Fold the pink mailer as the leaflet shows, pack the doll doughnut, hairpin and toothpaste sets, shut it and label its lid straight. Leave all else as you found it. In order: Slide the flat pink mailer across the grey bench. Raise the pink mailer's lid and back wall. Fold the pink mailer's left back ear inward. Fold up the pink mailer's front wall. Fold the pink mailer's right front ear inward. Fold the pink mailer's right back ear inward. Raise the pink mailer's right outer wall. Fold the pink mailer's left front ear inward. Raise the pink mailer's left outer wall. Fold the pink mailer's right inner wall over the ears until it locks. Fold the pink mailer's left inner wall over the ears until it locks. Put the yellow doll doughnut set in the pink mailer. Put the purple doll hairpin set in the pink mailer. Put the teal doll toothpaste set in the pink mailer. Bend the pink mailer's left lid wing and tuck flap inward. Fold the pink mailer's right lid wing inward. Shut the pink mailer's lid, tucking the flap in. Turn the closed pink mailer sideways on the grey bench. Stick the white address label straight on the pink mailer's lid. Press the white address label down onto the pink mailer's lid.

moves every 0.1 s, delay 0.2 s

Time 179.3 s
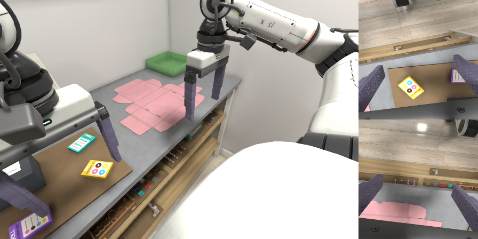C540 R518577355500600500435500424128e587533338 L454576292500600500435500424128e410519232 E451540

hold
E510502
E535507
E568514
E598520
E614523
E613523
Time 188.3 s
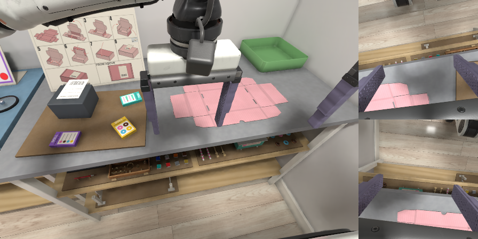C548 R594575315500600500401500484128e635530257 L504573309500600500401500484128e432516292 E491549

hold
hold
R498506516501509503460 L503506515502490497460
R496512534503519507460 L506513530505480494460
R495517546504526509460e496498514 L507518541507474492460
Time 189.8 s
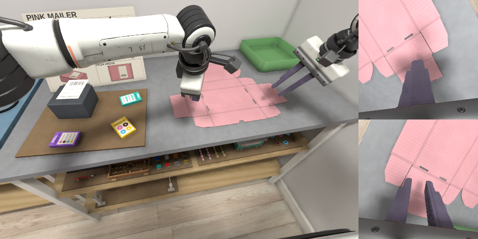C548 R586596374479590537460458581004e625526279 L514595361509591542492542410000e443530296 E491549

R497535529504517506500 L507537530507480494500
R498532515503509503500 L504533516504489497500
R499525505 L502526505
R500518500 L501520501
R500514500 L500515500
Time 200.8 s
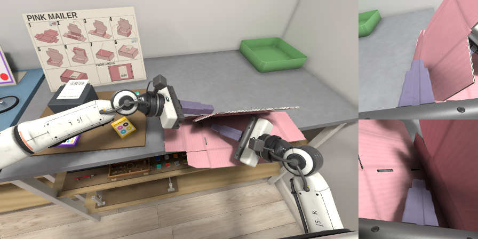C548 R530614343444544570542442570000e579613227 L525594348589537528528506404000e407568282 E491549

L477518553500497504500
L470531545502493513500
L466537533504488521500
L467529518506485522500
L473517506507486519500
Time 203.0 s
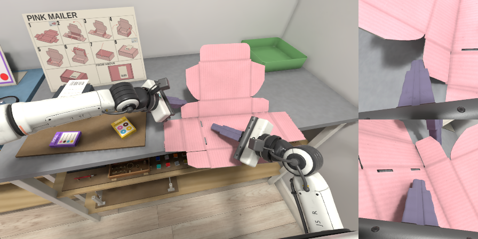C548 R530614343445544570542442570000e579613227 L505608364559558557546534418000e404556285 E491549

L530500474492509498500
L535499485493508500500
L536501496495505501500
L533506503497503502500e531496514
L528509508e529500511
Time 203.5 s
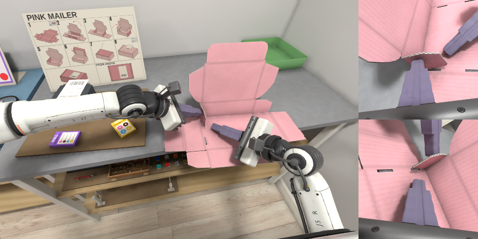C548 R530614342445544570542442570000e579613227 L520607352566561543537523410000e410553289 E491549

L519509509e521502507
L509508507e511502503
L502503503e502502500
L497500499
L489494493
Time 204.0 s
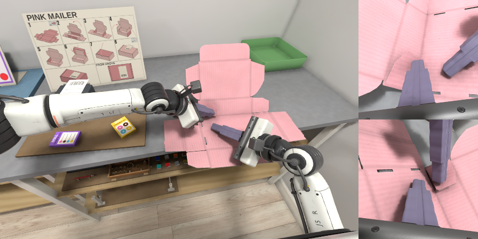C548 R530614342444544570542442570000e579613227 L529610355566562541535523409000e419554292 E491549

L481488488500500501500
L478488484499501501500
L478492483497503502500
L478494484496504502500
R501517498 L479495484496504502500
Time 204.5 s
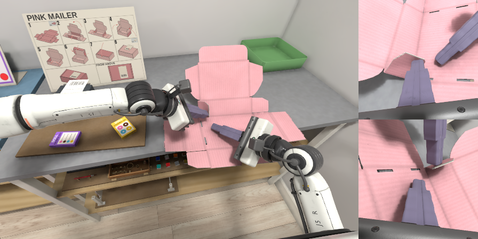C548 R530614342444544570542442570000e579613227 L519605347566564539533522408000e408550288 E491549

R501508499 L487487488494505505500
R501497500e500502514 L499477493491507508540
R508492489495498499500e507498505 L512474497489508510540
R517491473495497500500e518492488 L519479499488509511540
R525493458493495501500e526486473 L529492503490508512538
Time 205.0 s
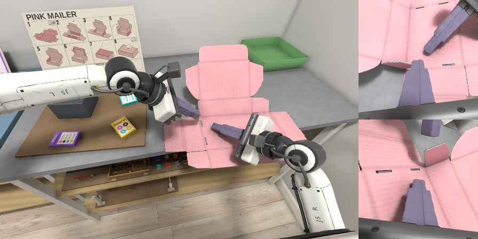C548 R531612340444549567540445573000e580613228 L515595341562575523521512403006e409539289 E491549

R530494449492494501500e528481464 L538507508492505512500
R532494445492494501500e526478459 L539522509494503510500
R531494445492494502500e520476457 L534532508496502507500
R528496449492494502500e513476461 L526537507499500504500
R525499455493495501500 L519537505501499502500
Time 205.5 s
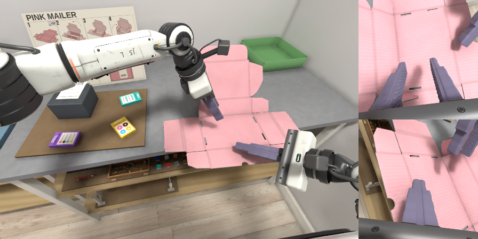C548 R547608313438556554534456583000e593603208 L534601344547588504509499400044e442539296 E491549

R516515470496496501500 L512530504501499501500
R506535488498497501500 L506521503
R500544499 L502516502
R498543503 L500515501
R498528502 L499510500
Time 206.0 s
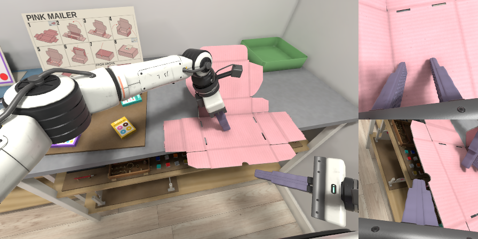C548 R555620300433558547529463588000e590597196 L540615346545589504510499401044e452546295 E491549

R499511501
L499510500
hold
hold
hold
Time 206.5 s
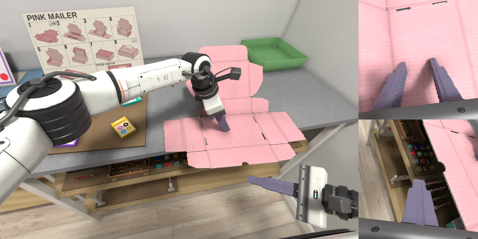C548 R554627301434558547529463588000e588598196 L540616346546589505510500401044e452547295 E491549

R501500501
R501501502
R501501502
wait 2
R498499516
R497495530e511514531
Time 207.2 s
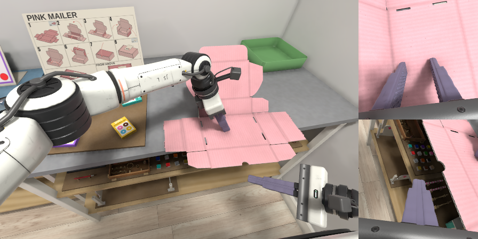C548 R554627301434559547529463588000e588598196 L540615346546589505510500401044e452547295 E491549

R498482522e512509527
R499470509e513502516
R499465509e516500518
R499467516500500500500e517502527
R498473522
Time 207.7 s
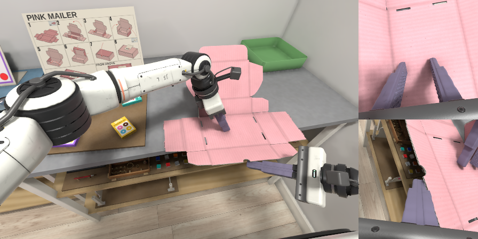C548 R553616311434559546529463588000e595602209 L540615346546589505510500401044e452547295 E491549

R497480525501500499500
R497487526501500498500
R497493526501500497500
R498499525502501495500
R498503524503501494500
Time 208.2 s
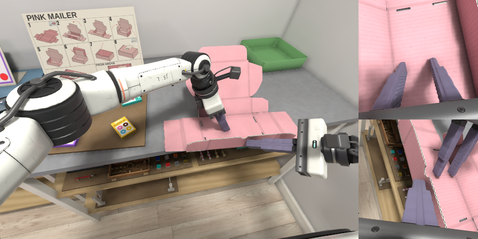C548 R552607323436563545526463589000e604602228 L540615347546589505511500401043e452547295 E491549

R498506521502500495500
R499509517502500496500
R500509511
R500508507501501499500
hold
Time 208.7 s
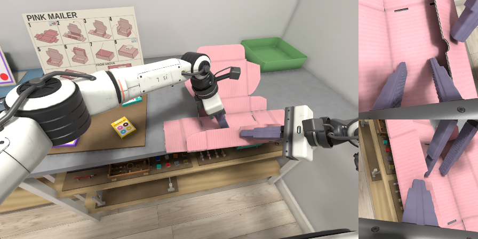C548 R551609331442567547523459588000e606601236 L540616347546588506511501401043e452547296 E491549

R501505504
R502499494499500504500
R503493482499500507500
R508495473499500506500e492502470
R516500471
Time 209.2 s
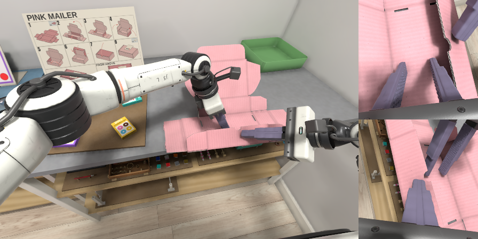C548 R552607327439564547525460588000e606601232 L540615347546588505511500401043e452547295 E491549

R529505474499499493500
R541507478499499484500
R548508485500499478500
R550507492500499476500
R545505500500499478500
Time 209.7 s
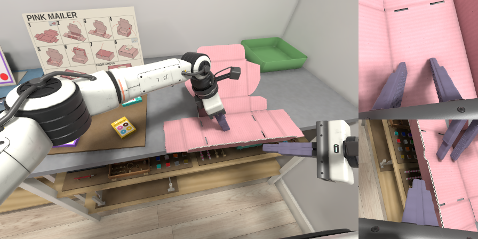C548 R569608315451573547517456588000e609596219 L540615347546588505511500401043e452547295 E491549

R535503504501500482500
R520502504500500490500
R507502501
R501502500500500499500
hold
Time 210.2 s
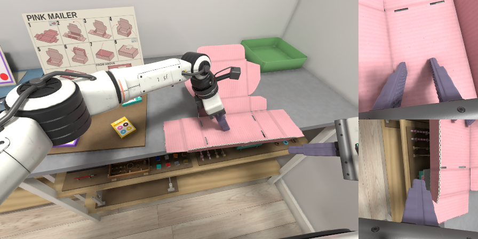C548 R584609316471583547504452588000e616590220 L540615347546588505511500401043e452547295 E491549

hold
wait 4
R500502501
hold
hold
hold
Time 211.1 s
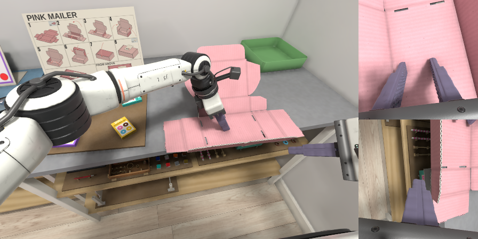C548 R584609316471583547504452588000e616590220 L540615347546588505511500401043e452547295 E491549

R504503513500499499500e504500512
R506504527500497498500
R505502533498497499500
R502499533497498501500
R494496531497499502500
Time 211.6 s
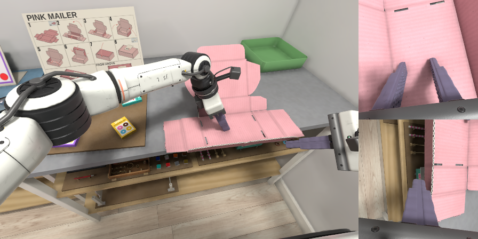C548 R585610325471584545501453588000e620587229 L540615347546588505511500401043e452547295 E491549

R486494528497500503500
R479493522497499503500
R474495516497499503500e502493528
R472497509498499502500
R476499504498499501500
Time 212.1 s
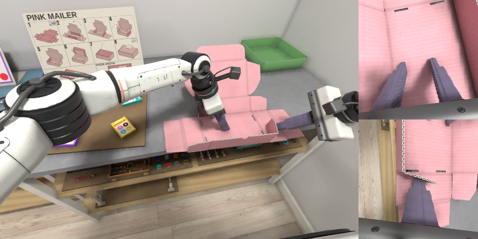C548 R576607338466586538501460591000e625580249 L540615347546589505511500401043e452547295 E491549

R499501509499500499500
R524503518499500497500
R533506533497499496500e499490523
R532508545495498496500e491492540
R528509551494498496500e480497551
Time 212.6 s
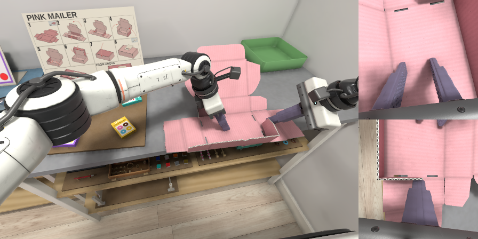C548 R579608347469589534498463593000e625576259 L540615347546589506511500401043e452547295 E491549

R524509552493498497500e471498555
R516508552494498498500e467492555
R507507554497499498500e464486553
R496506546499500498500
R485504528500500498500
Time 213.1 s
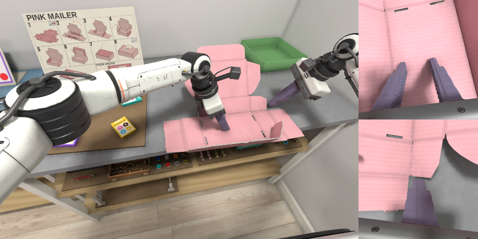C548 R590612376472593522493475597000e609571289 L540615347546589505511500401043e452547295 E491549

R479502511
R475500497
R479496485502501501500
R491490475504502504500
R494487471505502506500
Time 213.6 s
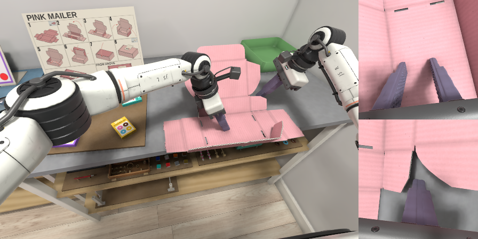C548 R579612379473593523493474596000e604572292 L540615347546588505511500401043e452547295 E491549

R484490469504501506500e518515469
R474492474505501505500e510515475
R470492481505501504500
R484495485504501503500
R508500484504500502500
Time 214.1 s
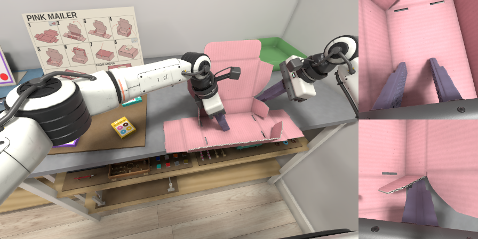C548 R571605365467588535500463593000e614579277 L540616347546589505511500401044e452547295 E491549

R533504479504501500500e519504463
R545505472505502500500e519505452
R538506464505501501500e511513446
R525504454504501503500e499522443
R515504447504502504500e489526441
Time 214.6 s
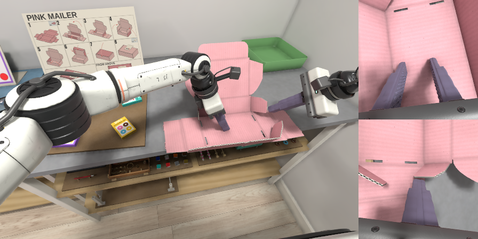C548 R585606351466583544502454589000e622582255 L540615347546589505511500401044e452547295 E491549

R512504444504502504500e481525439
R508509449503502505500e474523443
R500521463503502505500e470521452
R491531479503502504500e469518463
R486537492502501503500e472515476
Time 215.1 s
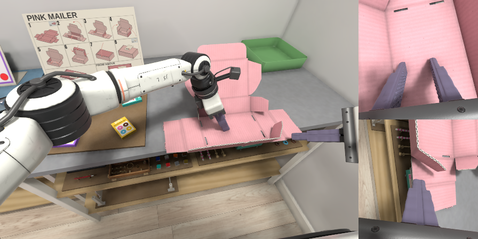C548 R590610324461576553510447584000e611596223 L540615347546589505511500401044e452547295 E491549

R487532499501500502500e479511487
R493517501
R498505501
hold
hold
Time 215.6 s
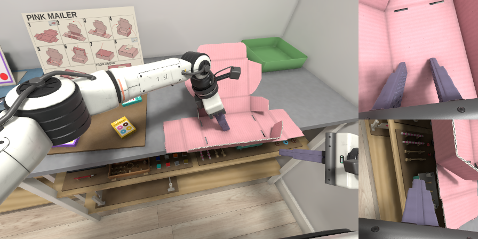C548 R585622322459573555513445582000e601601216 L540615347546589505511500401044e452546295 E491549

R498505509
R495510518
R493511521
R495508520
R502494513
R509479506
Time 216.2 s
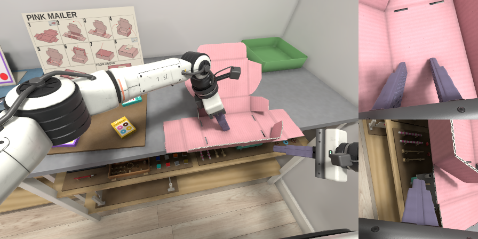C548 R583626329459573555513445583000e603602223 L540615347546589505511500401044e452546295 E491549

R507472503
R501468504e509495513
R493470502
R488474501
R488481501
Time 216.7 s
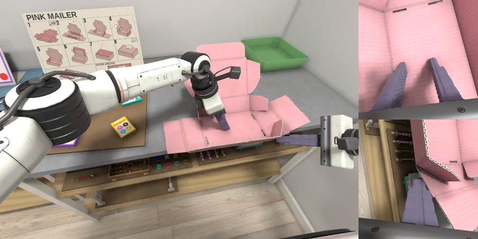C548 R584615332460574554512446583000e608599229 L540615347547588506511501401044e452546295 E491549

R491490500
R501505501
R512517502
R516525501
R515525498 L499509497499500501460
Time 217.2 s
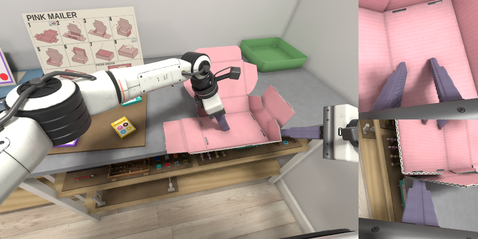C548 R582610332460573555513445582000e609599229 L540615347546588505511500401044e452547295 E491549

R513507489 L498500497499500501460
R510485480499501501500 L495488496500500500460
R502467482496505503500e507494500 L487476495501499497460
R492457492492509505540e515491518 L478469493500499493500
R479456507488513509540 L473468491500498491500
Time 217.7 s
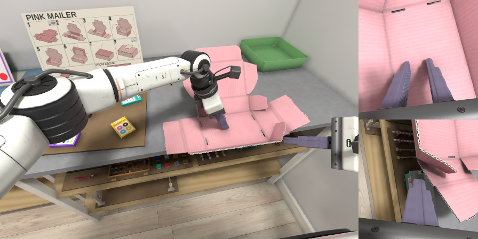C548 R589612326459573555515446583000e608598224 L538612345547588506511501401008e445544296 E491549

R468461518485516511540 L470469488501498490500
R459476527484518512540 L467476482502498490500
R454494532485519513528 L464485476503497490500
R453510534486518512500e496493547 L465497471504496490500
R456521532487516511500e484505541 L467507468504496491500
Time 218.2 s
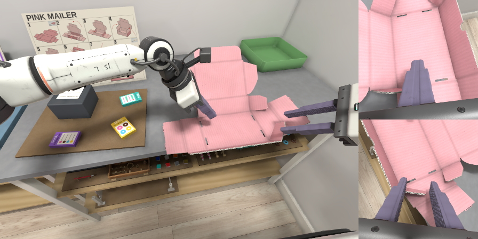C548 R573594334460579547547474584059e620587250 L522597338561579511516502401000e413541291 E491549

R465533526491512509500 L469512467504497492500
R475542519494508507500 L472513466504497492500
R484536512497505504500 L481513466504498494500e466509471
R491526507499503502500 L491513467502499496500
R496520503 L501511470
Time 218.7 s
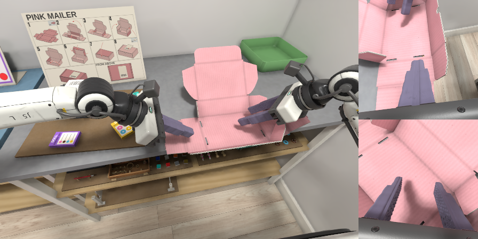C548 R554609348458581540568499573060e611592262 L505601320571566523524508403000e387546274 E491549

R499517501 L506509476500500499500
R500511500 L506505487
hold
L501501501
hold
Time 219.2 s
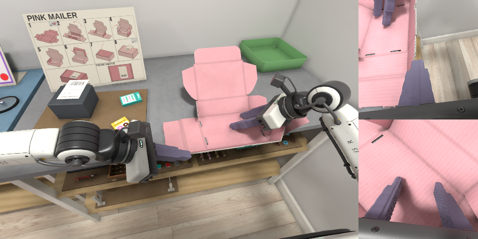C548 R552615350457580542569500572059e610594260 L506605308573563525525509404000e385551271 E491549

L502501502
L511505509500499499500
L520508519500498497500
L517508529500498497500e517504515
R498512498 L512508537500499498500
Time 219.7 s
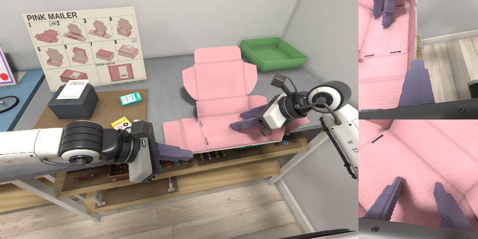C548 R553615350457580542569500572059e610594260 L509606311574562526526509404000e389554274 E491549

L519510538
L529513530
L533509522499500504500
L532504512499499507500
L532505504499499506500
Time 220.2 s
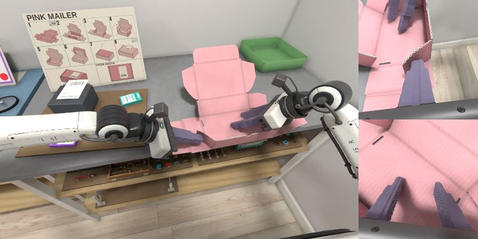C548 R553615350457580542570499572059e610594260 L519609327575561526527508404000e402553284 E491549

L528506499500500503500e528501512
L518505496
L509503497
L501501499
L495499503
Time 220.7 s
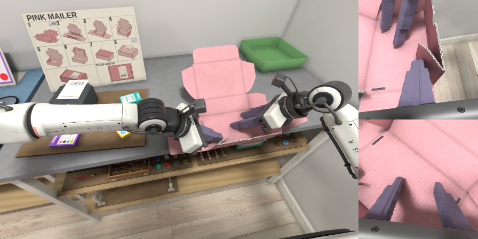C548 R553615350457580542570499572059e610594260 L533612328570566526526509404000e415554290 E491549

L485496509
L476493514
L470492512502498500500
L466493507504496499500
L464494498508497502500
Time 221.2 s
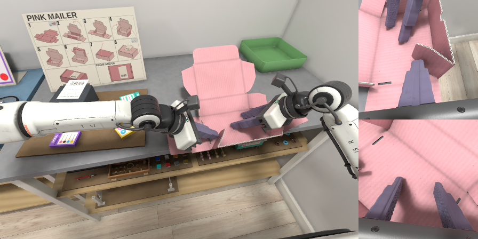C548 R553615350457580542570499572059e610594260 L525609332570566527527510404000e407551287 E491549

L467495488512501507500
L478498473515507513500e483491490
L490502461517511518500e495490499
L496505459517513520500e506491506
L498509464516513520500e514493511
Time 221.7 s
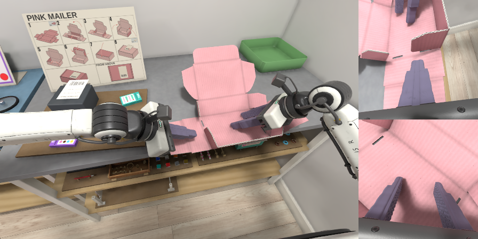C548 R553615350457580542570499572059e610594260 L510606323563568539520534408000e395548281 E491549

L503522477514511517500e523503514
L509535492512509514500
L511539501509507511500
L510534504506505508500
L506520503503503504500
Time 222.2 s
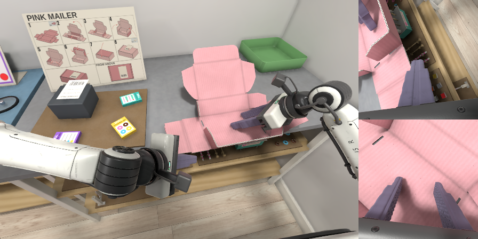C548 R553615350457580542570499572059e610594260 L511618310549574547487559421000e407553287 E491549

hold
L500501500500500500500
hold
hold
hold
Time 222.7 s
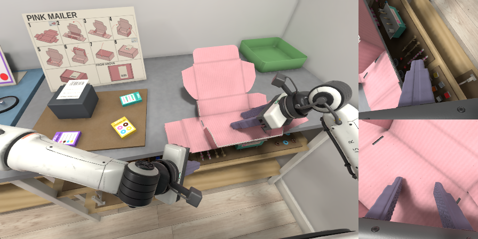C548 R553615350457580542570499572059e610594260 L513625311546574549481562424000e410556288 E491549

hold
L500500501
hold
L499500500
hold
L500500501
hold
L503504506
L507509514500498500500
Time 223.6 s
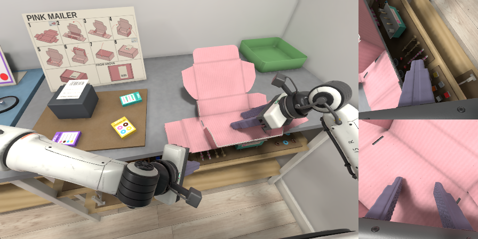C548 R553615350457580542570499572059e610594260 L513625311546574549481562424000e410556288 E491549

L509513519500497500500
L510514520500497500500e516504505
L505501515500497500500e510495505
L496478507e495485502
L492465502e489477501
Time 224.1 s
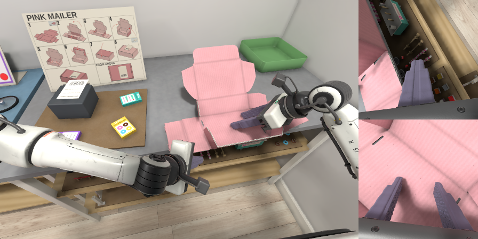C548 R553615350457580542570499572059e610594260 L517629320544574551485562423000e416557290 E491549

L494464503e493473502
L501468505
L507473506
L511477506
L513484505
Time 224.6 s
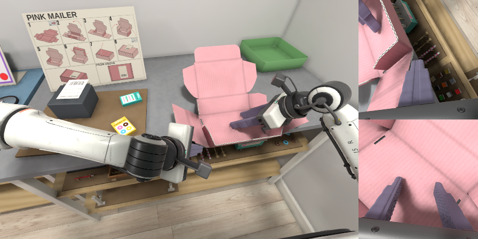C548 R552615350457579543570500571059e610594260 L516612321543575550485561423000e414545291 E491549

L506496502
L493509499
L485520496
R500512496497499498500 L487526495
L488517491
